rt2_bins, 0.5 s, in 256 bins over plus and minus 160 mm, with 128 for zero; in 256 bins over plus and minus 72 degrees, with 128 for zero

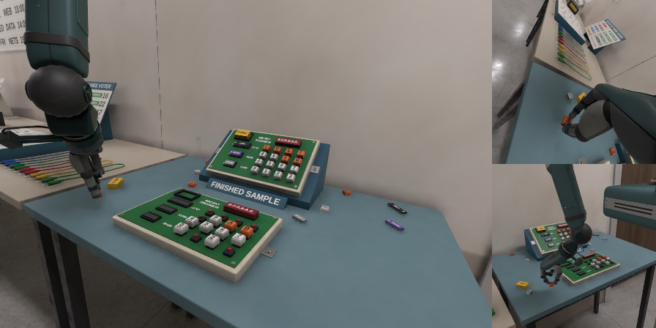R 311 282 50, 12 -7 -99, 54 84 1, 4, tips 15 34 124, 16 62 125, 6 44 73. Base. Camera 63 -249 272, 82 50 -29, 53 -85 5

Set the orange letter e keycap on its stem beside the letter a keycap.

0 163 27 143 129 130 87 246 128 128 128 128 128 128 128 128 128 128 128 128
